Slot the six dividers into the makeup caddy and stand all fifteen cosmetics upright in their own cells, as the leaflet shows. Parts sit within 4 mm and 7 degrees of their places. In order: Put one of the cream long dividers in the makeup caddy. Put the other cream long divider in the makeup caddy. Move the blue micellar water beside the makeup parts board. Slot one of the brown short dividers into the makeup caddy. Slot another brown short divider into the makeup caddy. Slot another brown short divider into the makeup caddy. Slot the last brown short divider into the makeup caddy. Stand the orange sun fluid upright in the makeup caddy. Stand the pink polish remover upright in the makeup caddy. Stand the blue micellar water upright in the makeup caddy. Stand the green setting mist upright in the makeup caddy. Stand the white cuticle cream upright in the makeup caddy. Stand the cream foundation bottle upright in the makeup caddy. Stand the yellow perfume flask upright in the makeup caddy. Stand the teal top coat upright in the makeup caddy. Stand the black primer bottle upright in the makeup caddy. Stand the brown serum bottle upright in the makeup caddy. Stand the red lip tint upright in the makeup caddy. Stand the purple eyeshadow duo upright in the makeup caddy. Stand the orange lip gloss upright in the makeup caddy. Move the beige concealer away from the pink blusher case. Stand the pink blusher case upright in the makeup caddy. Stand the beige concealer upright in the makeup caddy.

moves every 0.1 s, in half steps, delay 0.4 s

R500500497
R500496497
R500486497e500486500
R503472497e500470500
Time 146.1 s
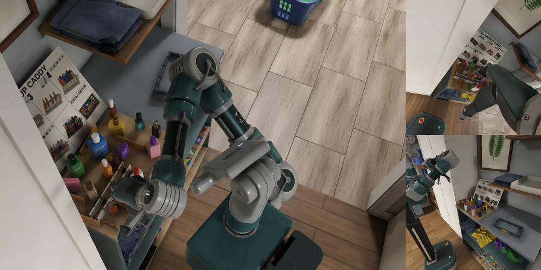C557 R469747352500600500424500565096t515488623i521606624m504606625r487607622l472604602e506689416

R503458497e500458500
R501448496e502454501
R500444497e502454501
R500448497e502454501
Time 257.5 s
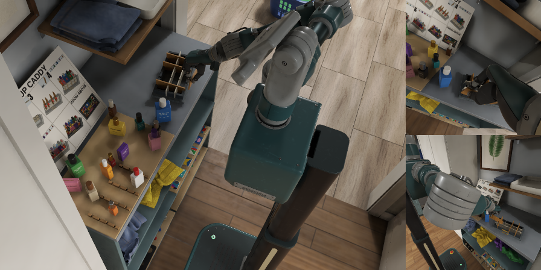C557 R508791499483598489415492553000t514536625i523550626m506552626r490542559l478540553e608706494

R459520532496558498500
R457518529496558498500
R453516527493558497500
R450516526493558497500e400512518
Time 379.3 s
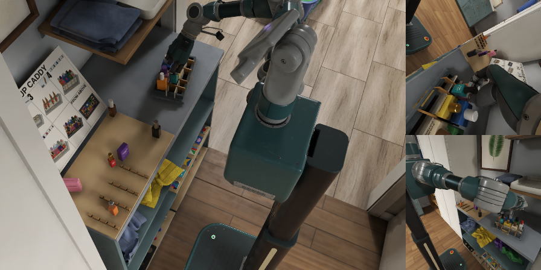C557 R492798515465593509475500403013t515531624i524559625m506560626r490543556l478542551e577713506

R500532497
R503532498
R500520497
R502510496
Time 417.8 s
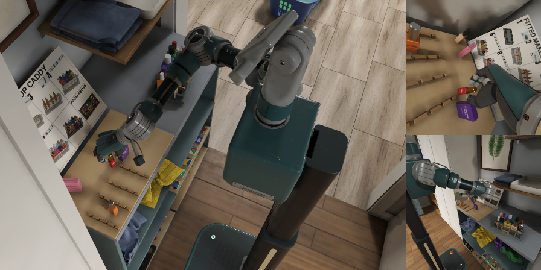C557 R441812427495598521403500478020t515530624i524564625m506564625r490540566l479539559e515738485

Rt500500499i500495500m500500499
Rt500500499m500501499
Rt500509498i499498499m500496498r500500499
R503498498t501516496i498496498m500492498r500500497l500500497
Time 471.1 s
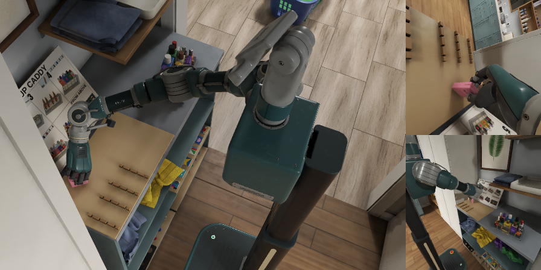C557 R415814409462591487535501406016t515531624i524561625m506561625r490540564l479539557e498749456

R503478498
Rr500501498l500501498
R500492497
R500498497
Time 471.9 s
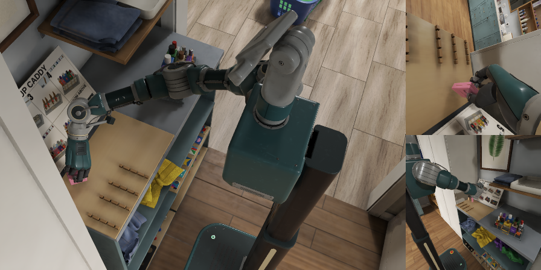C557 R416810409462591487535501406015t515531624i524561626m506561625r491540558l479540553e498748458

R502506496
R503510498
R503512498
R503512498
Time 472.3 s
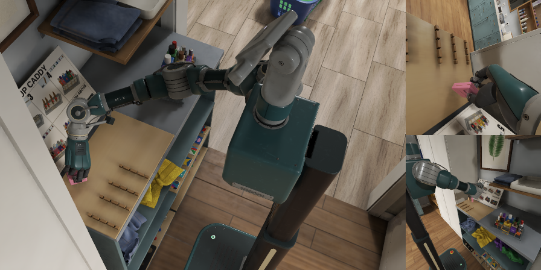C557 R416810409463592487534500406015t515531624i524561626m506561625r490541557l478541552e498748458

R502510496
R500508497
R500506497
R502504499
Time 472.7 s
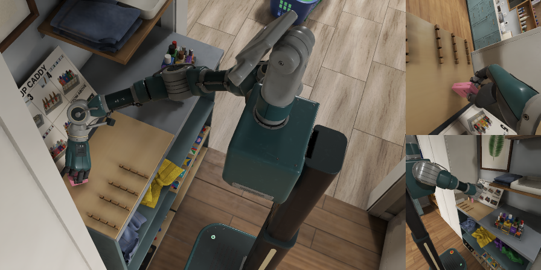C557 R416813409463592487533500406015t515531624i524561626m506561625r490542556l478542551e498749457

R503502498
hold
hold
hold
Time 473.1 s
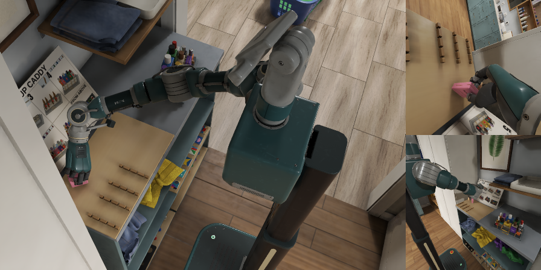C557 R416814409463592487533500406015t515531624i524561626m506561625r490542556l478542551e498749456

Rt501507498i499496499m500497499
R502498499t501500500i500500501m500499500
R502496499t500499500i500501500m500501500
R500492497t500499500i500502500m500502500
R502478496499502498500t500498500i500502499m500503500
R501462494500504497500t500498500i500503500m500503500
R497448490502512496500t500497500i500503500m500503500
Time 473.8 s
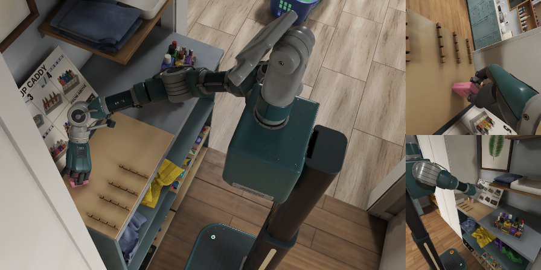C557 R416814409463592487533500406017t515530624i524561626m507562625r490542556l478542551e498749456

R493442483503522493500i500503500
R491454477503530490500t500499500i500503500m500502500r500499504l501498502
R488472474502534489500l500499503
R487488472502534489500r500499507l500499504
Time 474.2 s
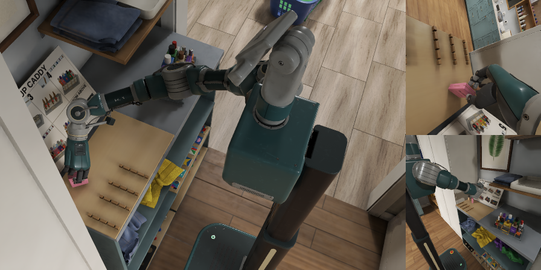C557 R416809409464593488531499405022t515528624i524564626m507565625r490542556l478542551e498748458

R486494473501536487500l500499503
R487498475501536487500r500499504l501497504
R488500477499536488500r500500502l501498503
R488500477499536488500r500500502l501499503
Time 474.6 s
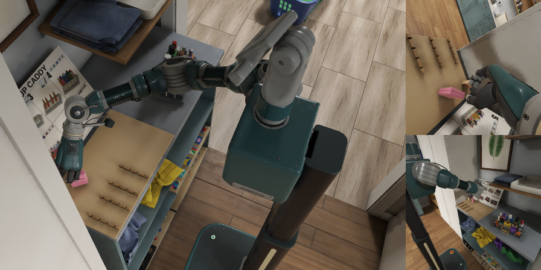C557 R413801405469595496510499400026t515526624i524567626m507567625r490541560l478541553e497744460

R485498476499536488500
R485498476497534490500r500500501
R487500475496534488500
R488500477495536489500
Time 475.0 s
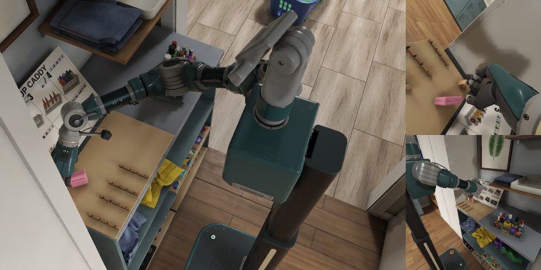C557 R410801400478597503484500401027t515526624i524568626m507567625r490540565l479538558e495743458

R488498477495536489500
R489498478495536489500
R488498479495536489500
R489502481494532492500
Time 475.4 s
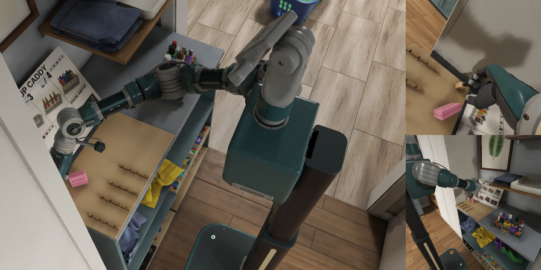C557 R407801396488599506459500409027t515526624i524568626m507567625r490540566l479538559e493742454

R491504481494528495500
R495514486495520496500
R497522490498512497500
R499518496
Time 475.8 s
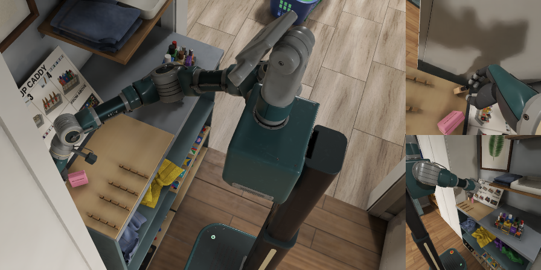C557 R405801392497600503437501422027t515526624i524568626m507567625r490540566l479538559e491741450

hold
hold
hold
R503500498
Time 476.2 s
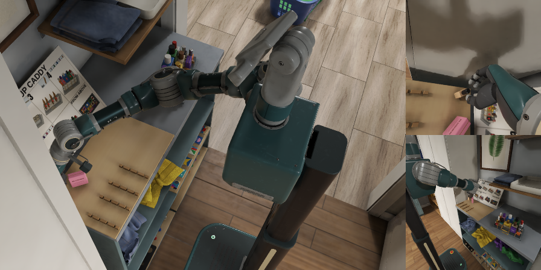C557 R404804389500600500428500431027t515526624i524568626m507567625r490540566l479538559e490742447

hold
R503500498
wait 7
R502498499
hold
hold
R506506498t500502500i500498500m500499500
R509514499500500503500
R507524500
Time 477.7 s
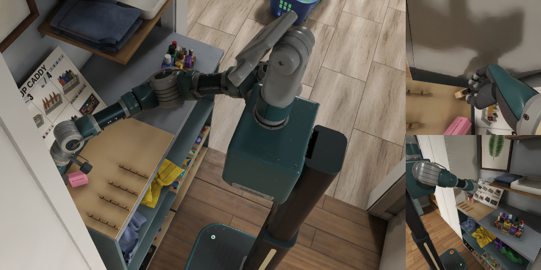C557 R404805389500600500428500431027t515526624i524568626m507567625r490540566l479538559e490743447

R503528500
R500518497
R502506496
hold
hold
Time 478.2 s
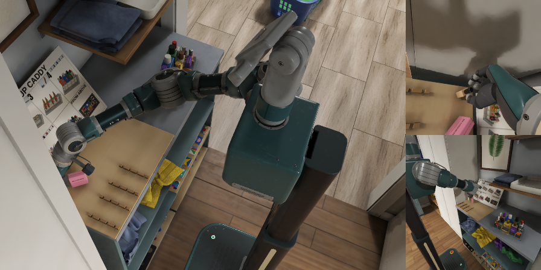C557 R405808390499600500428500431024t515528624i524566626m507566625r490540566l479538559e491744447

Rt500502500i500495499m500497500
Rt500505500i500493499m500495500
Rm500495500
Rt500504500i500495500m500495500
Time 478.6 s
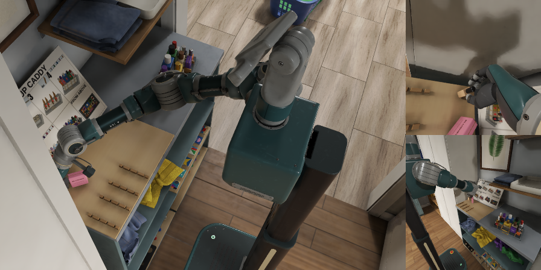C557 R404810390499600500428499431023t515528624i524566626m507566625r490540566l479538559e491745446

Rt500504500i500496500m500495500
Rt500504500i500496500m500495500
Rt500499500i499495500m500499500
Rt500502499i499498500m500498499
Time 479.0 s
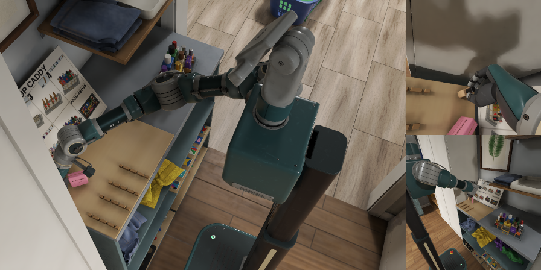C557 R404810390499600500428499431013t515532624i524559625m507562625r490540566l479538559e491745446

R502496499t501508498i499498499m499496498r500500499l500501500
R502490499t501516495i499497498m499493497r500500497l500501498
R502482499i499496498
R503480498t501512496i499495498r500500497l501500497
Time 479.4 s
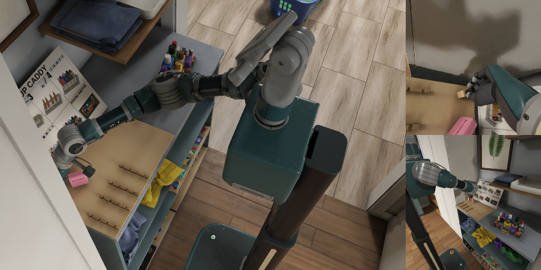C557 R404810390499600500428499431010t515532625i524555626m507559626r490540566l479538559e491745446

R503480498r500500497l501500498
R502486499t500511497l501500498
Rr500500497l500500498
hold
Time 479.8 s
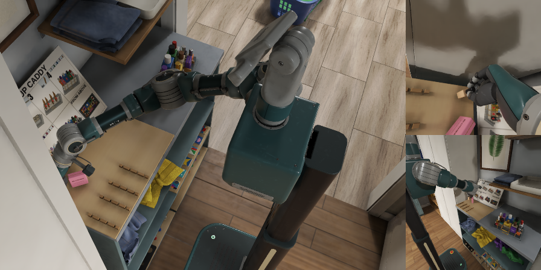C557 R404808390499600500428499431007t515536624i524556625m506558626r490540563l479539557e491745447

Rr500500497l500500498
R503496498
R512486499
R522478504500498500500t500512496i499494498m500492497r500501498l500501499
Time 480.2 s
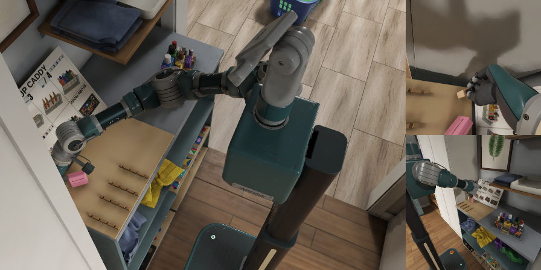C557 R404806390499600500428499431007t515535624i524555625m506558626r490540560l479539554e491744448

R547480510500492500500l500501499
R573490519500488500500t500513496m500492496
R593498526498486501500t500514495m500491496r499501499l500501499
R602500532498484501500t501516494i498494497m499490495
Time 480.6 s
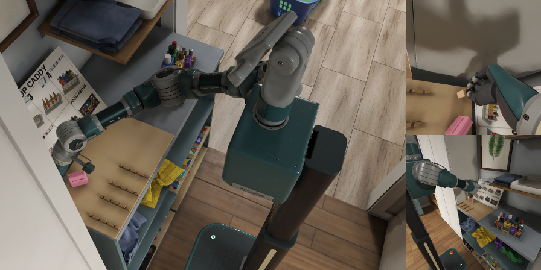C557 R406803390499600500428499430007t515535624i524555625m506558626r491540558l479540553e492743451

R606502537499482498500r499502499l500501499
R604502541499482498500
R598504547499480498500
R594502555499480498500
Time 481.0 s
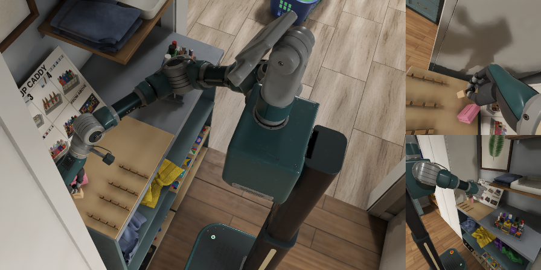C557 R421802394498600500434498425006t515536624i524555625m507558626r490541557l478541551e499745462

R588502567499480498500
R583500573499482498500
R575500579499482498500e577472558
R567500585499482498500
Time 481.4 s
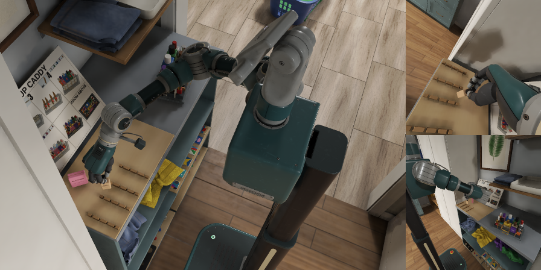C557 R442803404498600499445498417006t515536624i524555624m506558626r490543556l478542551e513747478

R561502591497482500500
R557502592497482500500
R548508584499484498500t500515494
R537514572500486500500
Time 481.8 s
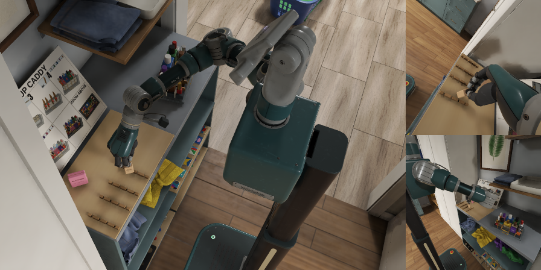C557 R458803420498600498456497410006t515536624i524555624m506558626r490543556l478542551e529743491

R524524547
R512528523502496499500
R506524505
R502516499
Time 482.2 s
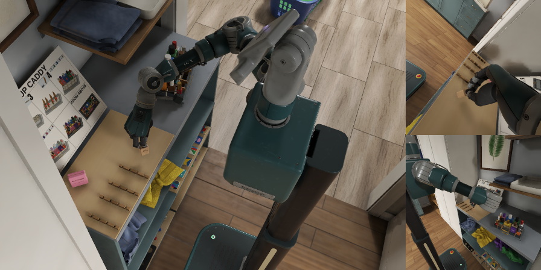C557 R470804440499600496468496405006t515536624i524555624m506558626r490543556l478542551e546737499

R500510497500500500500
R500508497
R502506499
R502506499t499515495i499494498
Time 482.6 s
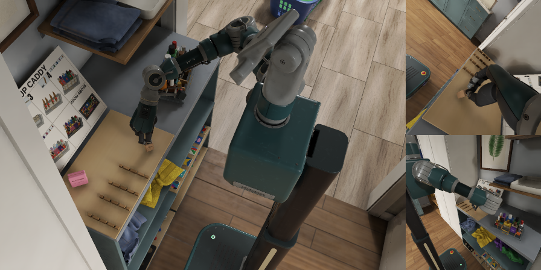C557 R472809444499600496470496405006t515536624i524555624m506558625r490543556l478542551e548738499

hold
hold
R500504497t499512497i499496499m500493497
R500502497t500504499i500499500m500497499
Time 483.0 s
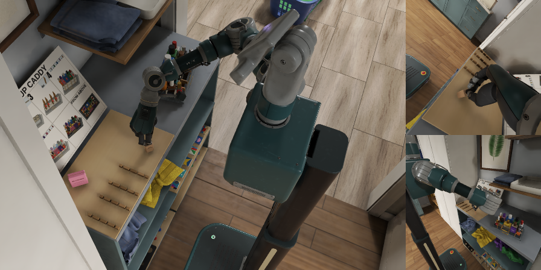C557 R472810444499600496470496405006t515536624i524555624m506558625r490543556l478542551e547739499

Rt500499500i500501500m500501500
R503500498i500502500m500501500
R503486498t500499500i500503500m500502500
R502470496t500498500i500503500m500502500
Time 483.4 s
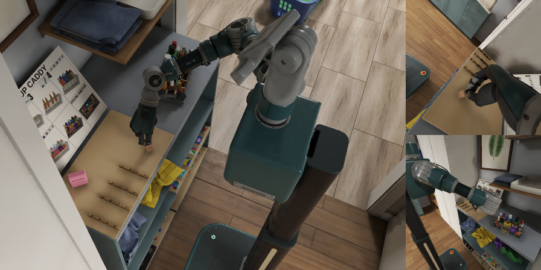C557 R471810444499600496470496405006t515535624i524554625m506558625r490543556l478542551e547739499

R501450492t500494500i500507500m500506500r500499501l500499501
R504438482t500489500i500513501m500511500r500499502
R510436463t500484500i500518501m500515500r500498506l501498505
R513442443t500482500i500519501m500517500r500499504l501499504
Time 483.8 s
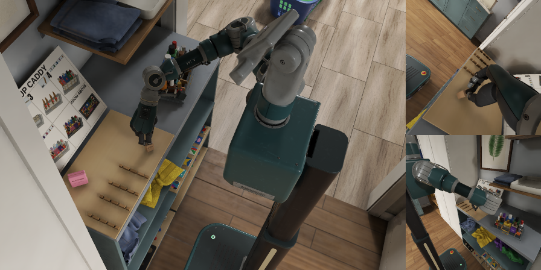C557 R472809444499600496470496405010t515533624i524557625m506560626r490543556l478542551e548739499

R514464428t500481500i500519500m501518500
R514486423t500488500r500498503l501499503
R515498432r500498503
R512500449r500499503l501499503
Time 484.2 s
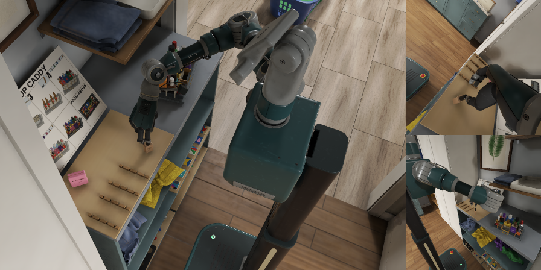C557 R473796439499600496470496405037t515521624i524572626m506573626r490541560l478540554e548735501

R509500471r500500502l500500502
hold
Rr500501501
R500500497r500501501
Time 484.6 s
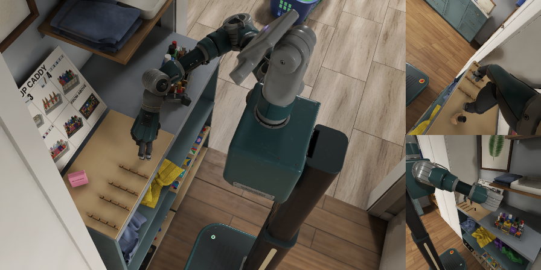C557 R476793424499600496470496405067t514506624i524588626m507588626r490539564l479539558e544736499

Rr500501501l500500501
hold
R499500496e497494502
hold
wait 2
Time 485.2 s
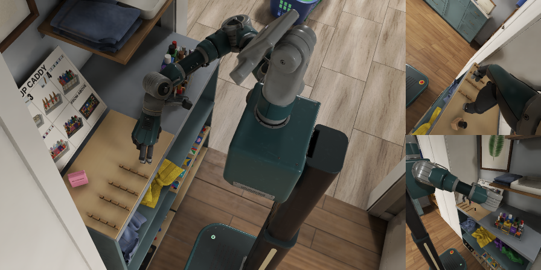C557 R476793423499600496470496405068t514506624i524588625m507588626r490540566l479539559e543737499

hold
R500498493498500501500
R497494485494498502500
R493486473488498504500e496502498
R487478462480498507500e494500499
R482470451475498510500e492500499
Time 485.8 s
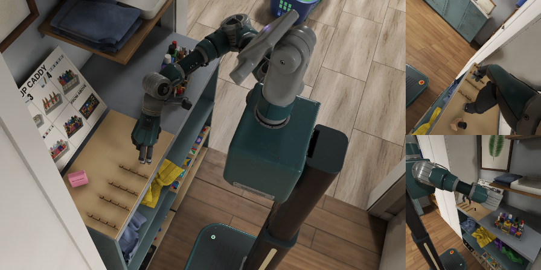C557 R476794423499600496470496405068t514506624i524588626m507588626r490540566l478539560e543736499

R477462445469498512500e489504495
R470450438465502516500e486504495
R461442437460506519500e485504493
R454436437457510519500e483506493
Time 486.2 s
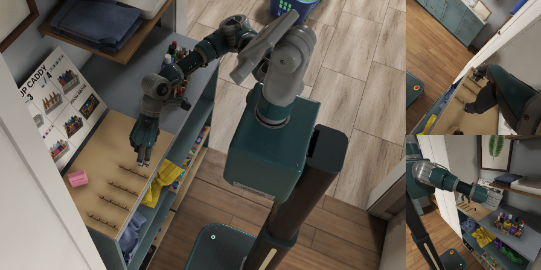C557 R474791418497599487471487405068t514506624i524588625m507588626r490540566l478539560e542736499

R444430444457516519500e480508490
R436428453459524518500e479508488
R428430466461530518500e479508488
R425440478466536515500e478510486
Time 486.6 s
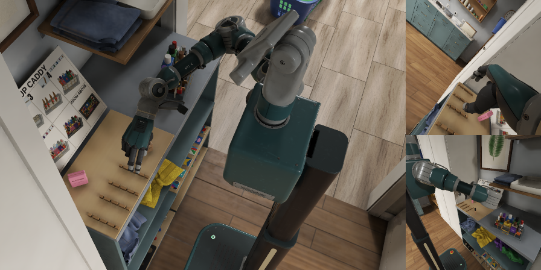C557 R467781405486592464473461412068t514506624i524588625m507588626r490540566l478539560e538737497

R420452492471542508500e475508486
R418468503478546501500
R421488513486548495500e474510482
R428506520493548487500e474510482
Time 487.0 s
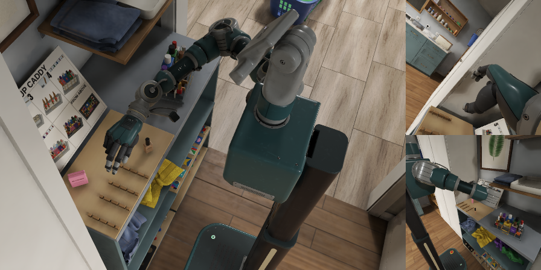C557 R453766395467575443468434432068t515506624i524588625m507588626r490540566l478539560e533738495

R439528525502546479500e474508482
R454546526509542471500e474508482
R470560524515536467500e475504483
R488568521520528463500e475502483
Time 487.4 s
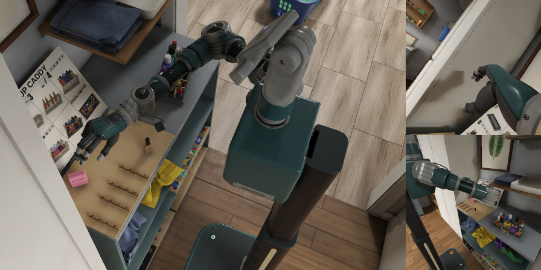C557 R435759396448565445451424456068t515506624i524588625m507588626r490540566l478539560e527739492

R505570516523522461500e477500485
R518570511524516458500e477500485
R530564508524508458500e478498486
R536556506523502461500e480496490
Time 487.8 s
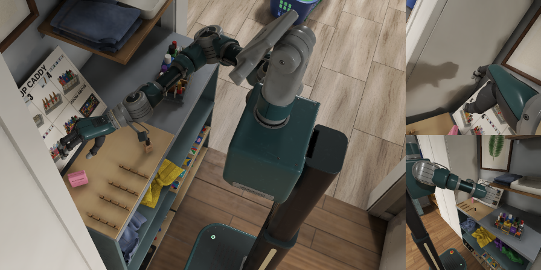C557 R424768402448578465427438471068t515506624i524588625m507588626r490540566l478539560e521740488

R540546503521498465500e483496490
R538536502518498467500e486496491
R534526503514496472500e487494492
R529518499512496479500e489496495
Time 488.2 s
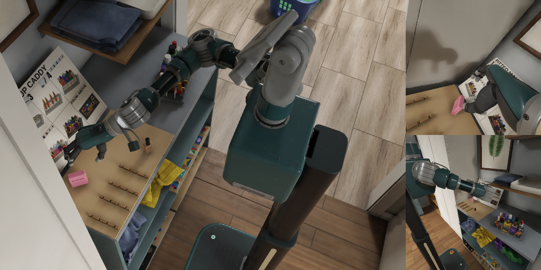C557 R428783406470594484410467472068t515506624i524588625m507588626r490540566l478539560e517740485

R522512499508496487500e493498497
R513506498504498492500e496498498
hold
hold
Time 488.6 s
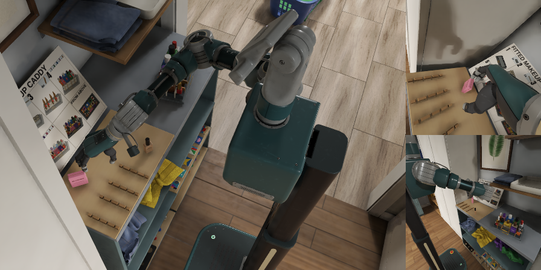C557 R437792408493600497406493468068t515506624i524588625m507588626r490540566l478539560e514740483

hold
R485500496504500502500
R468500496508500501500
R449500495512498503500
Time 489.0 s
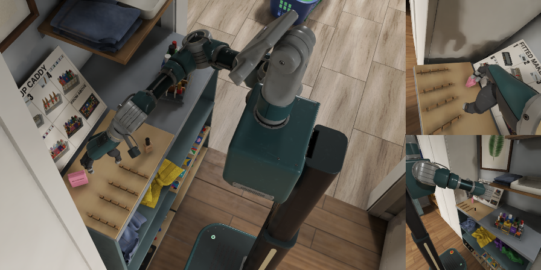C557 R440793409500600500406500466068t515506624i524588625m507588626r490540566l478539560e513739483

R434500494516498505500
R423510492519500509500
R421524493520500508500
R438540496516500505500
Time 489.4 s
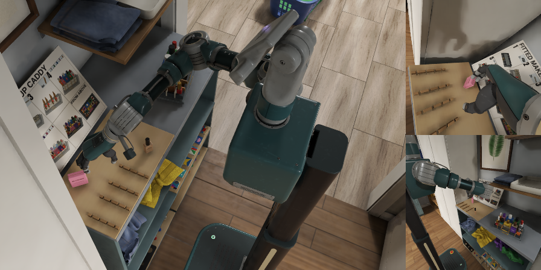C557 R435794409500600504406501466068t515506624i524588625m507588626r490540566l478539560e511739481

R460552497511500505500
R483550497505500504500e494516477
R496536498
R500520497
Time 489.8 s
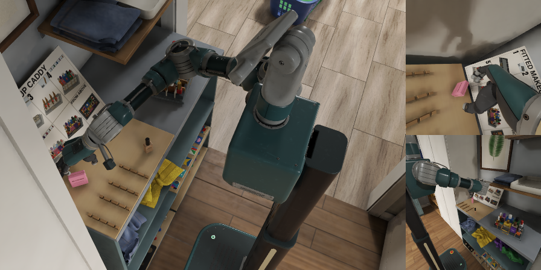C557 R419797408495598517406501466068t515506624i524588625m507588626r490540566l478539560e501738471

hold
R500500497
hold
hold
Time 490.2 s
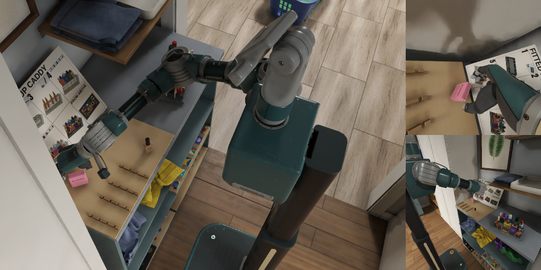C557 R416806408494598520406501466068t515506624i524588625m507588626r490540566l478539560e498741465

hold
R502498499
hold
hold
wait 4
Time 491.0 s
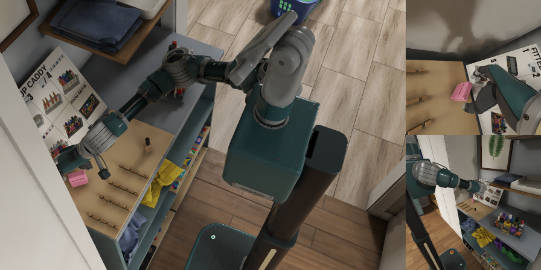C557 R415806409494598520406501466068t515506624i524588625m507588626r490540566l478539560e499742465

R500506500
R500516500
R500526500501500502500
R500528497
R500520497
hold
R502500499
hold
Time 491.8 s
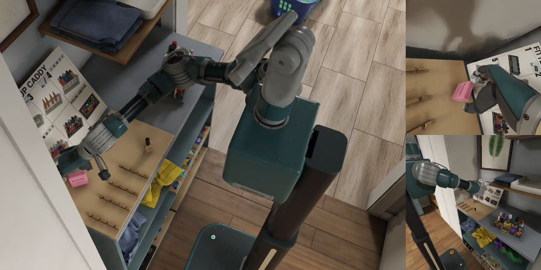C557 R415809409493598520406500466068t515506624i524588625m507588626r490540566l478539560e499743464

hold
hold
Rt500505500i500495500m500495500
hold
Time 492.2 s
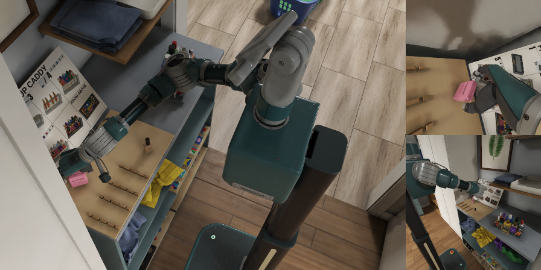C557 R415812409493598520406500466068t515506624i524588625m507588626r490540566l478539560e499744464

Rt500505500m500495500
Rt500504500i500495500m500495500
Rt500504500i500495500m500495500
Rt500504500i500495500m500494500
Rt500499500i499500500m500498500
